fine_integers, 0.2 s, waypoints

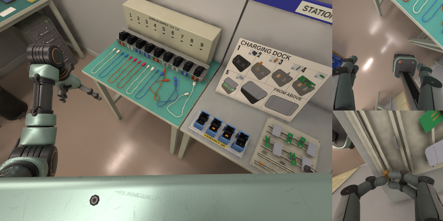R 145 -631 827, -12 -5 -99, 59 -80 -3, 2, tips 0 -10 130, 12 9 131, -12 8 131. L 506 359 1050, 0 0 -100, 0 -100 0, 126, tips 0 75 145, 12 -74 147, -12 -74 147. Base. Camera 117 -2 1645, 47 -1 -88, -1 -100 0
14528,-63086,82726,29689,9786,-2019,157,0,-1018,12953,1152,917,13104,-1151,782,13055,50564,35928,105000,-31416,3,34,12610,0,7514,14544,1152,-7408,14653,-1151,-7408,14653,0,0,0

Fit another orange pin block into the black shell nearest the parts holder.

14734,-62901,84563,29691,9785,-2022,103,0,-935,12866,1151,820,13053,-1152,732,13054,50548,35906,105013,-31433,5,33,12610,0,7516,14543,1151,-7410,14652,-1152,-7410,14652,-12,-14,1
